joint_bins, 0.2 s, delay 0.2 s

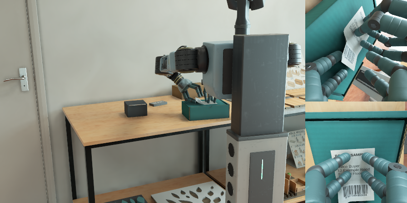R joints 77 17 -84 77 76 -89 -119, 514 -40 93, 2 0 -100, -100 2 -2, 18, tips 19 -17 131, 19 17 131, -19 17 131, -19 -17 131. L joints 79 13 -97 37 -41 91 -110, 514 38 112, -48 -60 -65, -41 -50 76, 36, tips 18 23 131, 19 -29 131, -19 -23 131, -19 23 131. Torso joints 692. Base. Camera -1297 642 545, 96 -18 -23, -19 -98 -3

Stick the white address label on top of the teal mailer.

128 128 128 128 128 128 128 41 128 128 128 128 128 128 128 128 128 128 128 128 128 128 128 127 128 129 128 105 128 128 128 128 128 129 128 128 128 128 128 128 128 128 128 128
